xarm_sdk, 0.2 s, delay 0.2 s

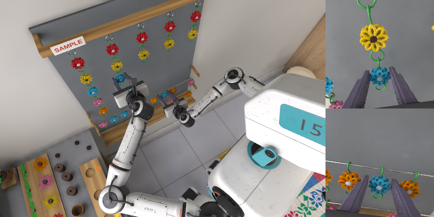R 621 -104 131, 90 -23 -38, -25 -97 0, 52. L 675 107 437, 90 -23 -38, -24 -97 0, 45. Base. Camera 144 354 1190, 34 -33 -88, -69 -73 0
right.set_servo_cartesian([621.3, -104.2, 131.5, 179.9, -67.7, -14.1])
right.set_gripper_position(345)
left.set_servo_cartesian([675.3, 106.9, 436.8, 179.8, -67.9, -14.0])
left.set_gripper_position(299)
base.move(0.0, 0.0, 0.0)

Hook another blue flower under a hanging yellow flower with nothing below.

right.set_servo_cartesian([621.1, -104.2, 131.4, 179.9, -67.7, -14.1])
right.set_gripper_position(285)
left.set_servo_cartesian([675.3, 106.7, 436.9, 179.8, -67.9, -14.0])
left.set_gripper_position(345)
base.move(-0.1, 0.0, 0.0)
